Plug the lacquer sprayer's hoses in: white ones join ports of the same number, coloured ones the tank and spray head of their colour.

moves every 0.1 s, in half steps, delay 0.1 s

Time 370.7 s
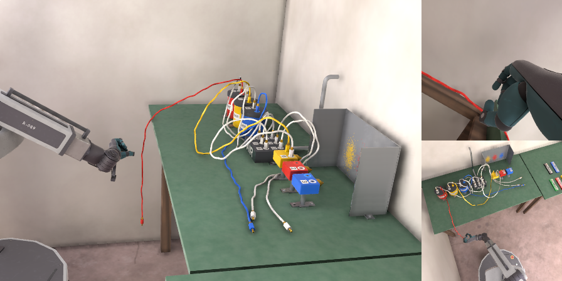C522 R422714723567516573426501567008t517528604i518567605m507536587r491532578l481533570e391687660

R501536498e500536500
R501532498e500532500
R501532498e500532500
R501530498e500530500
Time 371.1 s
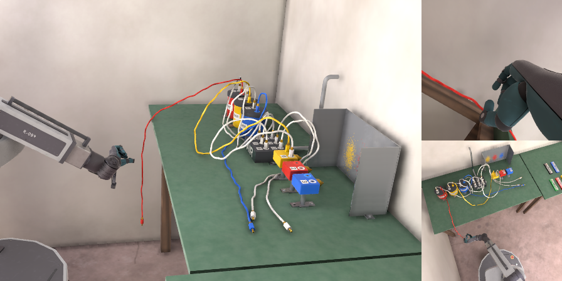C522 R422721723567516573426501567008t517528604i518567605m507536587r491532578l481533570e391695660

R501526498e500528500
R501534498e500534500
R503540499e500542500
R503538499e502540501
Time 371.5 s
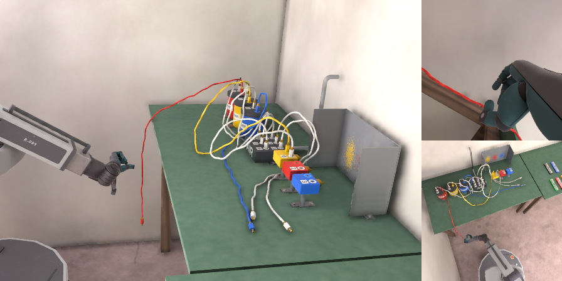C522 R422729723567516573426501567008t517528604i518567605m507536587r491532578l481533570e391702660

R501540498e500540500
R501536498e500538500
R501542498e500542500
R501542498e500542500
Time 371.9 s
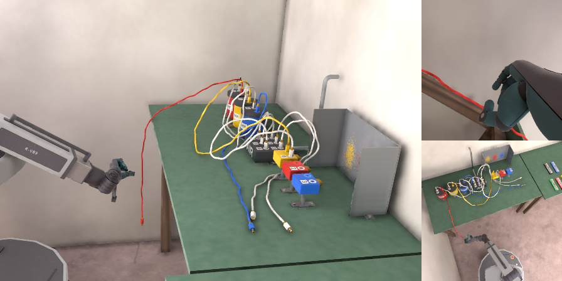C522 R422738723567516573426501567008t517528604i518567605m507536587r491532578l481533570e391711660

R500536500e499536502
R500530500e500532500
R501538498e500538500
R501542498e500542500
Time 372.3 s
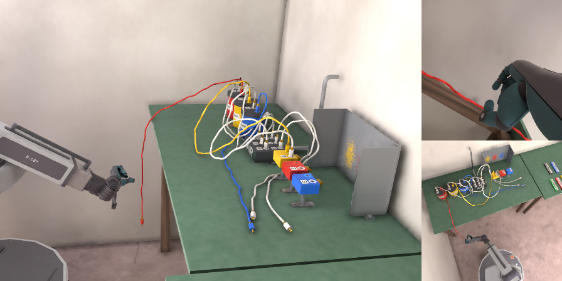C522 R422746723567516573426501567008t517528604i518567605m507536587r491532578l481533570e391719660

R501538498e500538500
R501532498e502532501
R501536498e500538500
R503544499e501544503
